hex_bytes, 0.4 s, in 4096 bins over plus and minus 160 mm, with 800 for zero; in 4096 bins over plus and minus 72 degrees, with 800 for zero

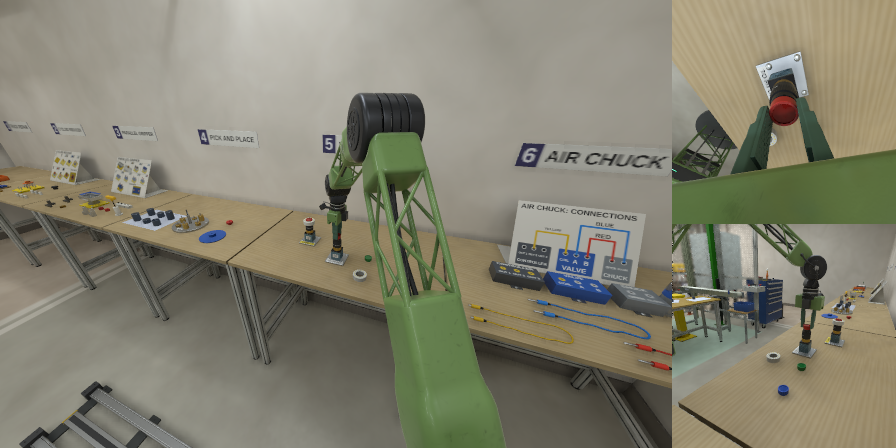R 5 518 864, 0 100 0, 38 0 93, 32. Base. Camera 639, 0 46 89, 100 0 0

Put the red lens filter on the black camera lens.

8067FF8008057FDBDAC9C800800800
